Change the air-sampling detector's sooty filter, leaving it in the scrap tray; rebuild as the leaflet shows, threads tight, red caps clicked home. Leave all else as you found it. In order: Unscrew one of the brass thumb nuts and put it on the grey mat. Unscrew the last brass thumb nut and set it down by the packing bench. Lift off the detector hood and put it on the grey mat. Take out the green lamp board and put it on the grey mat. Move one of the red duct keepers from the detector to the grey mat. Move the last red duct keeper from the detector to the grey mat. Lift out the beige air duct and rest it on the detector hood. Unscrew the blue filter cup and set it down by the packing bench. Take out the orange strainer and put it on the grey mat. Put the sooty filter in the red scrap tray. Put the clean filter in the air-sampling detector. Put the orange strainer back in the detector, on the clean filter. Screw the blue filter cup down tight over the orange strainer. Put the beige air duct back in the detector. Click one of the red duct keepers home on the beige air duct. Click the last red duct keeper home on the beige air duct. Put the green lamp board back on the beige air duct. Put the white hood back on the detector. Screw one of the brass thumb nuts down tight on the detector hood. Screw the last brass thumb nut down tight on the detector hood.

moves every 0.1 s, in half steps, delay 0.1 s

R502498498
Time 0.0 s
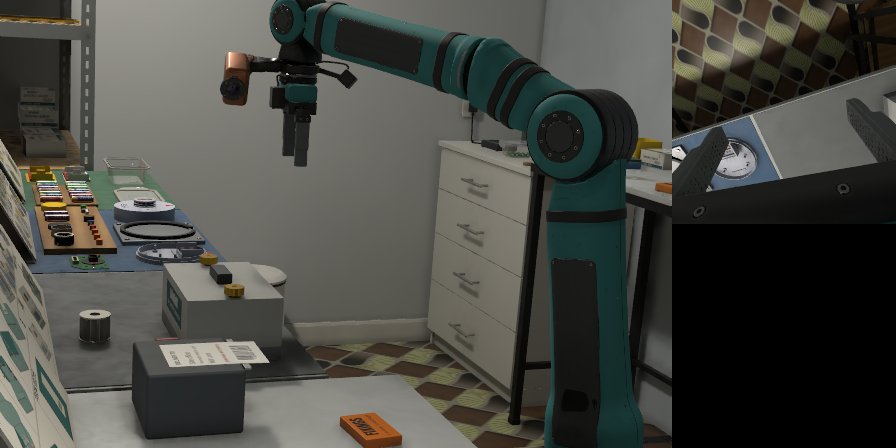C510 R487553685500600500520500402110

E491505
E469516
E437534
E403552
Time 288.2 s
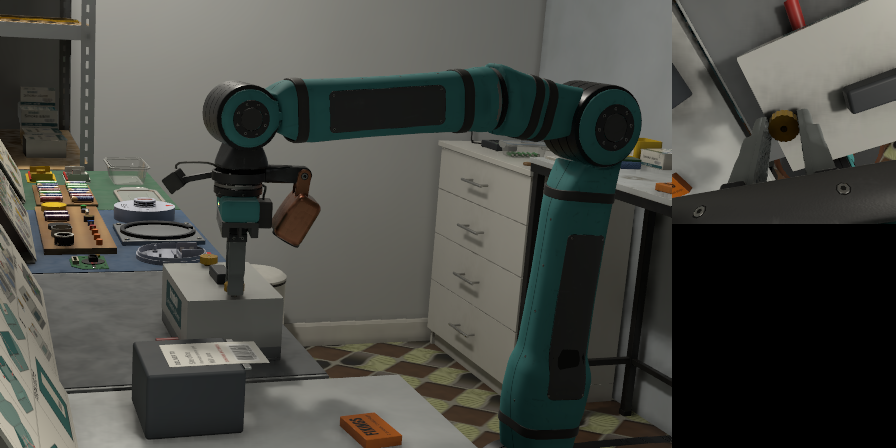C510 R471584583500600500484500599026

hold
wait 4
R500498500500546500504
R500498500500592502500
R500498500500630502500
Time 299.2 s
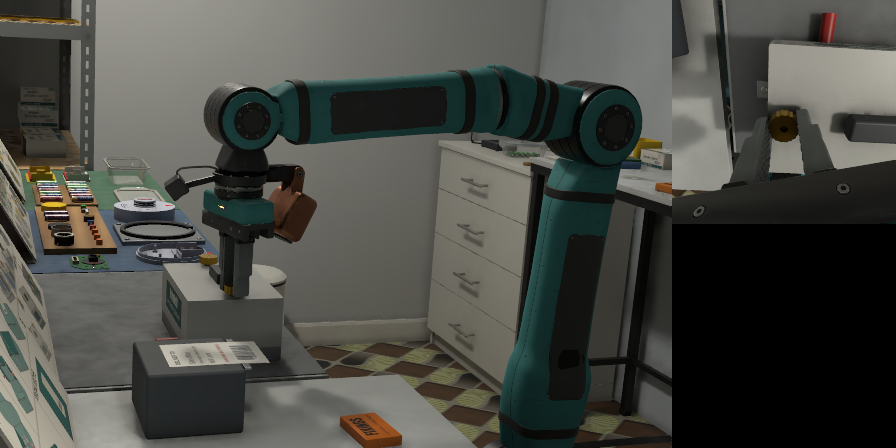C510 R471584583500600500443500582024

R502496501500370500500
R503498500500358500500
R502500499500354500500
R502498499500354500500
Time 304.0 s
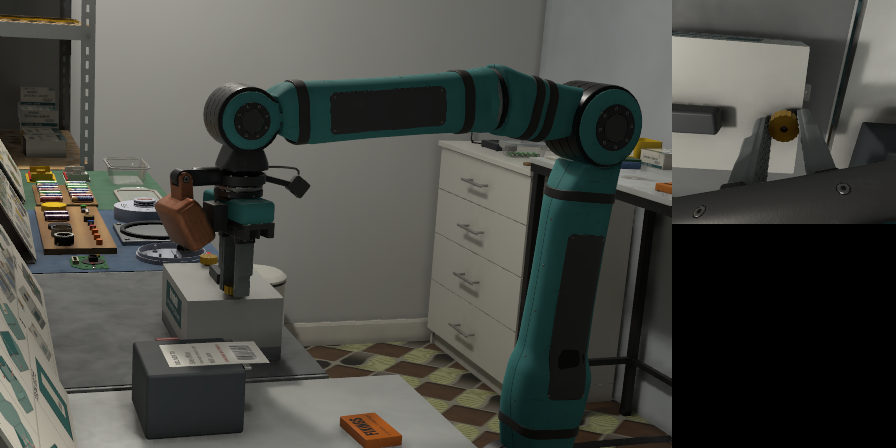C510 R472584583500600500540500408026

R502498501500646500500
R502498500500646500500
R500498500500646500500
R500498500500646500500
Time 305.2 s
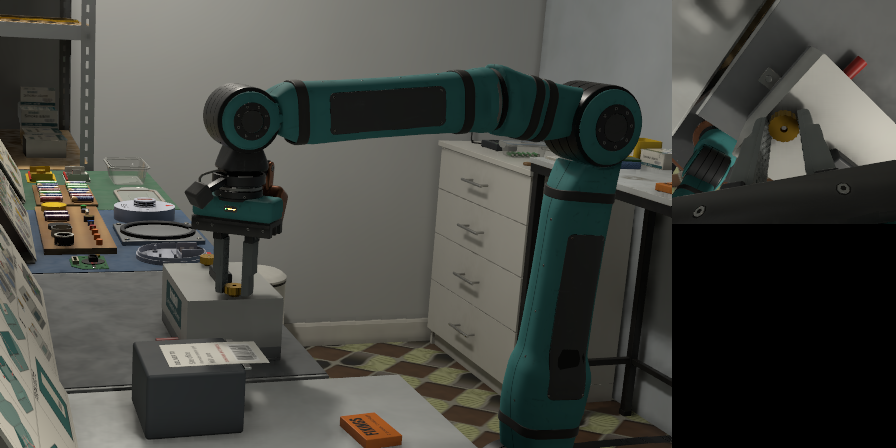C510 R471584583500600500414500550026

R501498502500600500500
R501498501500556500500
hold
hold
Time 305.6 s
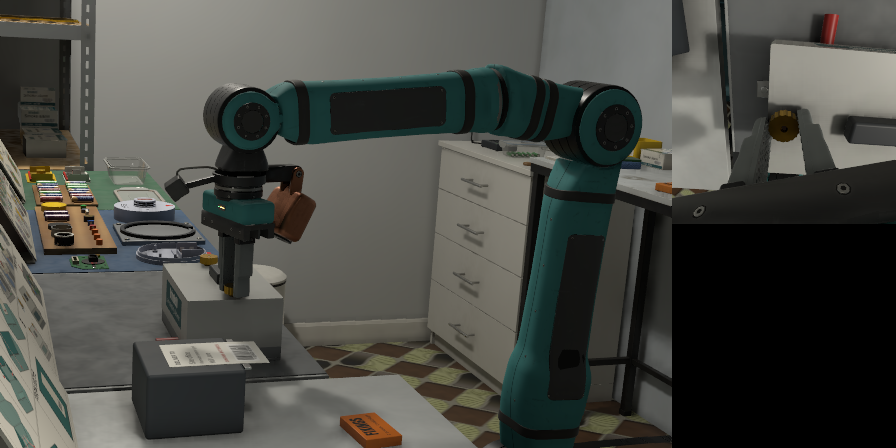C510 R471584583500600500444500583026

hold
hold
R502498501500454500510
R502498501500406500507
R502498501500370500500
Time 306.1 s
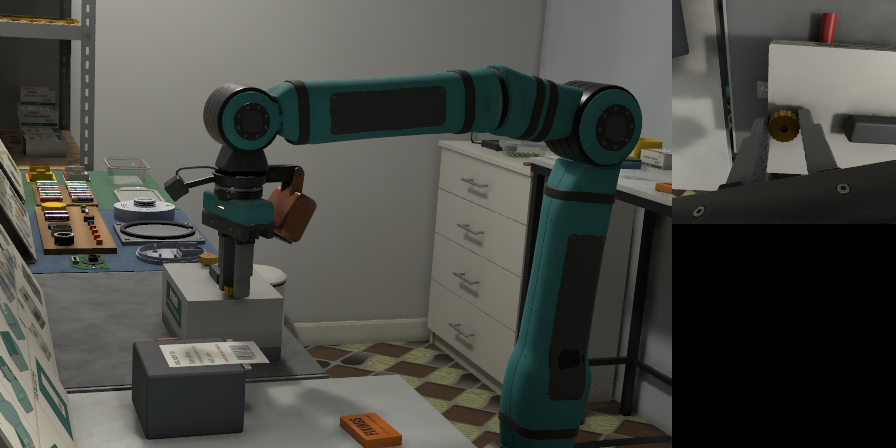C510 R471584583500600500435500576036

R503496500500358500500
R503496501500354500500
R502498499498354501500
R502498500498354502500
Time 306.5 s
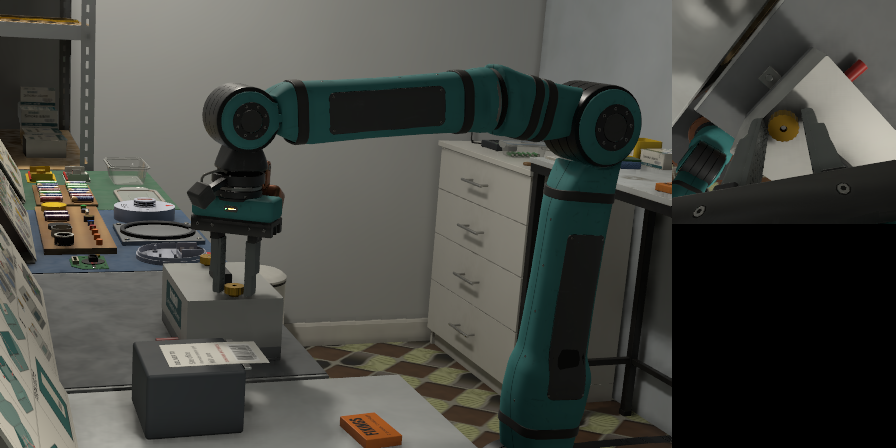C510 R471584583501600500400501506033

R502498500500354502500
R501498502500352502500
R502498501500352500500
R502498501500354500500
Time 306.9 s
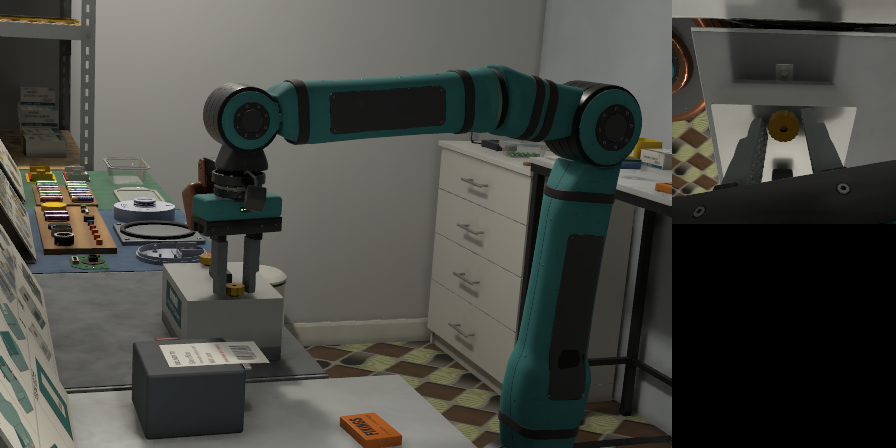C510 R471584582500600500429500430033

R503498500500354500500
R503498501499354503500
R502498501498354501500
R502498502498354500500
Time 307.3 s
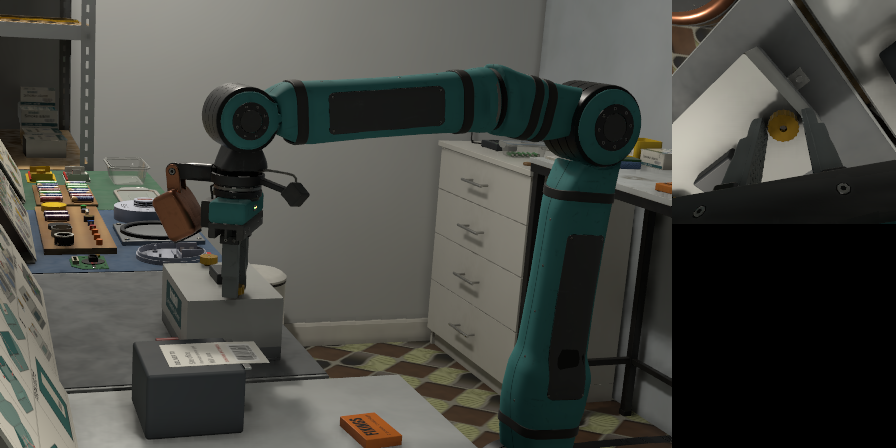C510 R471584582500600500504500400033

R502498502500354500500
R502498501499354502500
R502498501499354502500
R501498501500354500500
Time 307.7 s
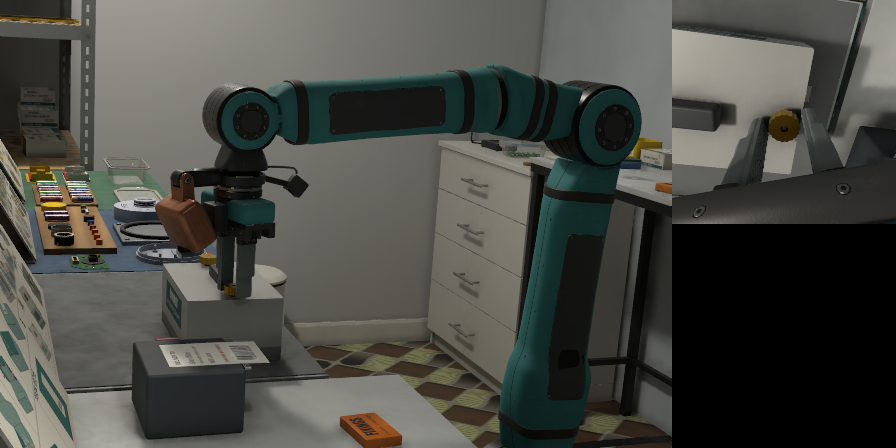C510 R471584583500600500577500436033

R501498502500354500500
R500498500500354500500
R502496500500354500500
R502496500500354500500
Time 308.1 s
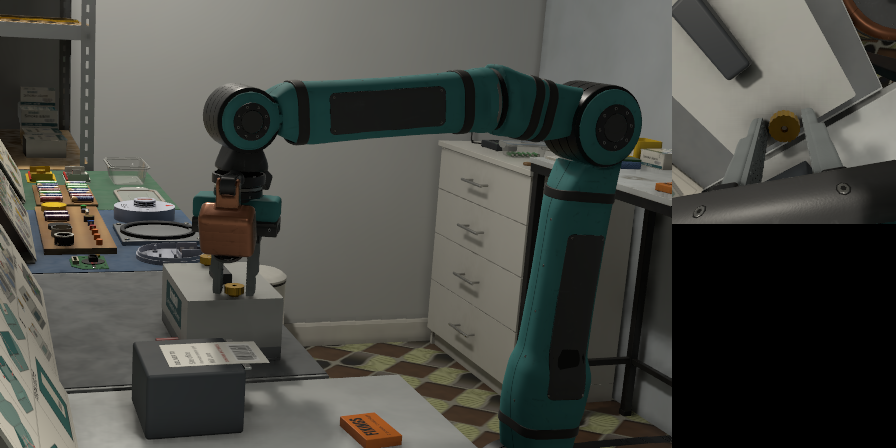C510 R471584583500600500599500514033

R502498500500352500500
R502498501500352500500
R502498501500354500500
R501498502500354500500
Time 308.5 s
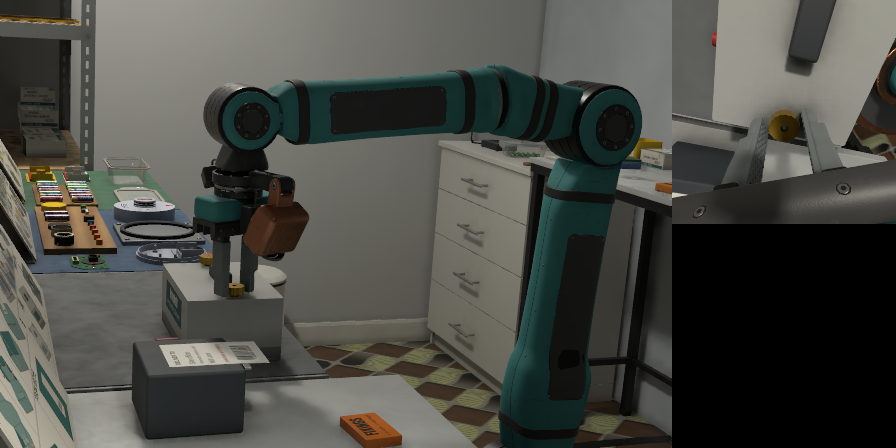C510 R471584582500600500556500583033

R503498501500362500500
R502498501500400500500
hold
R502498500500480500500
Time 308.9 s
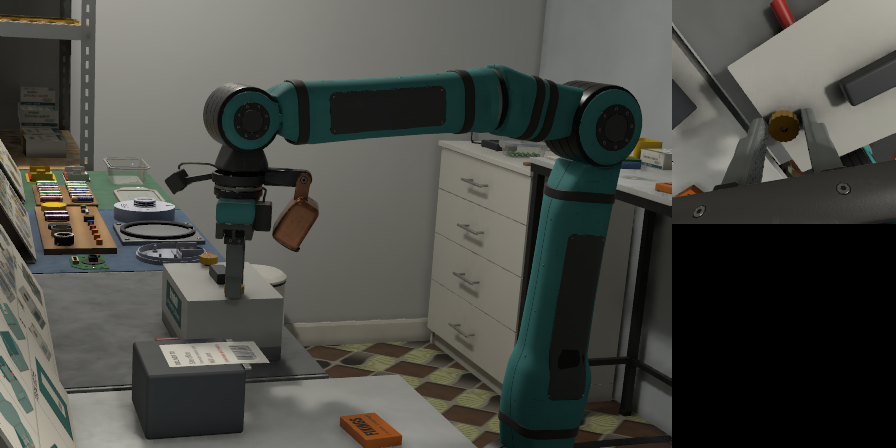C510 R471584583500600500488501599033

hold
hold
hold
R502498502500546500487
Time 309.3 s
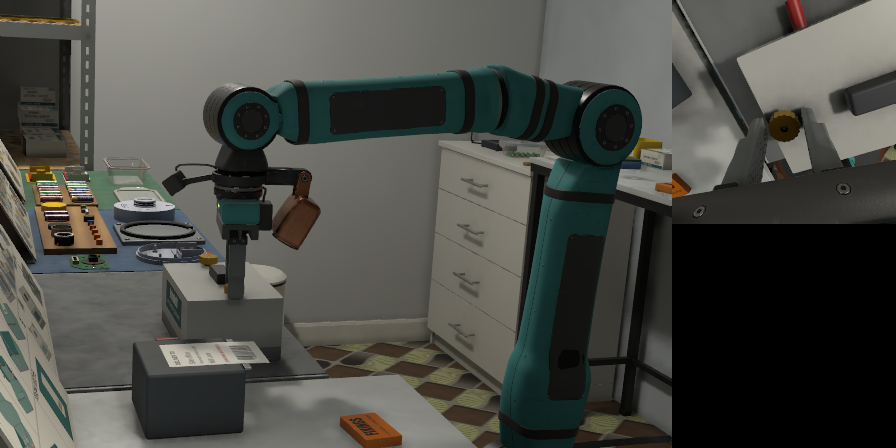C510 R471584582500600500483501599033

R502498502500594500500
R502498500500632500500
R502498500500644500500
R502498500500646500494
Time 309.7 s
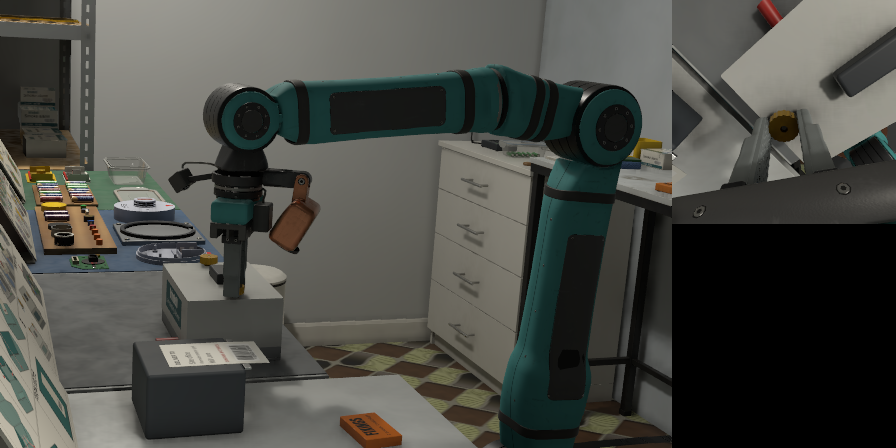C510 R471584583500600500533500594025

R501498502500646500500
R501498502500646500500
R502498501500646500500
R502498501500646500500
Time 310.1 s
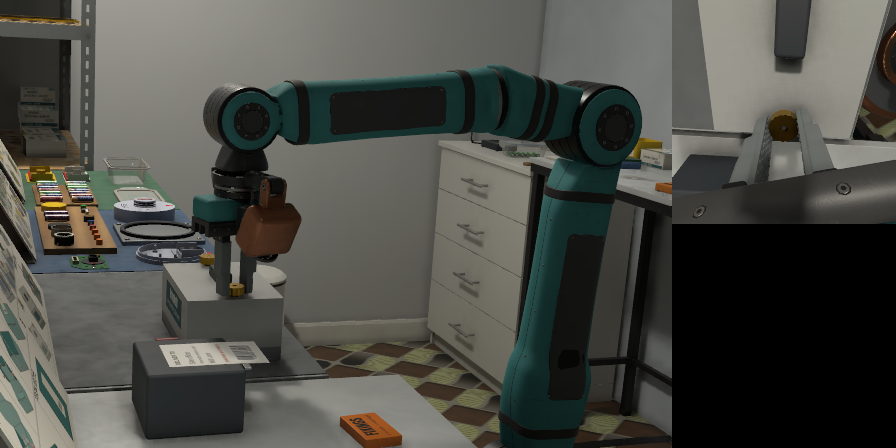C510 R471584583500600500592500539024

R502498501500646500500
R502498500500646500500
R502498500500646500500
R503498501500646500500
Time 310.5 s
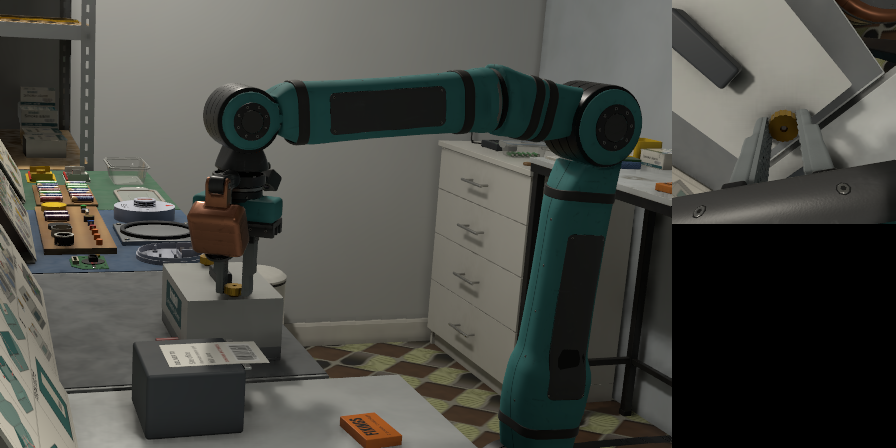C510 R471585583500600500591500458024

R501498502500646500500
R501498501499648499500
R502498501498648499500
R502498501500646500500
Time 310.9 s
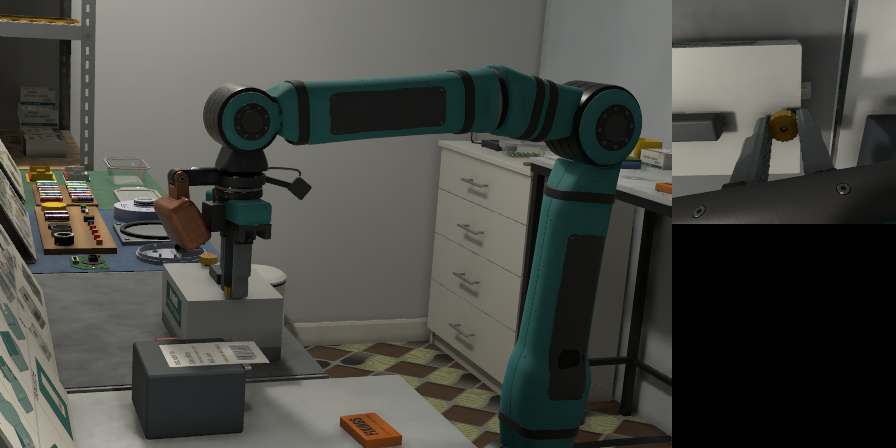C510 R471585583500600500530500405024

R502498500500646500500
R502498500500646500500
R502498500500646500500
R500498500500646500500
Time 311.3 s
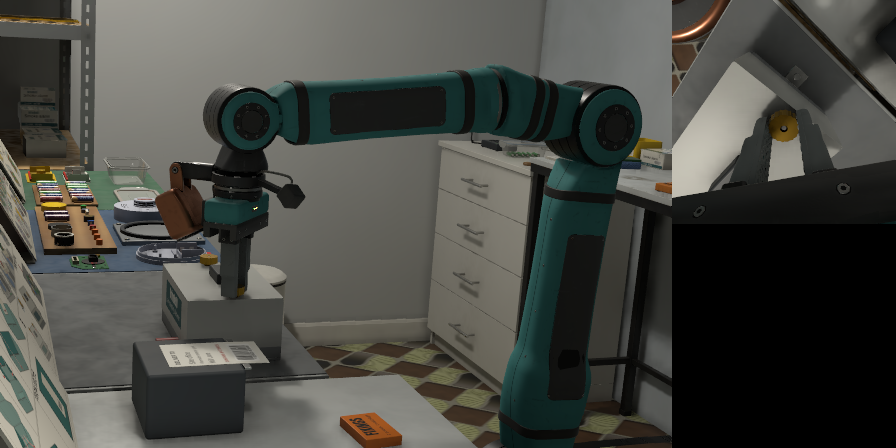C510 R471585583500600499449500414024

R501498502500646500500
R501498501500648500500
R502498501500648500500
R502498501500646500500
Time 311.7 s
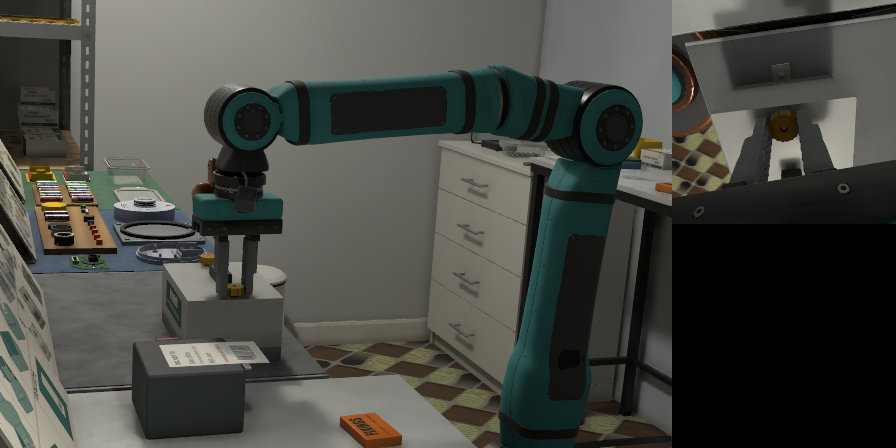C510 R471585583500600500402500480024

R502498500500646498500
R502498500500646498500
R500498500499638498500
R500498500499600498500
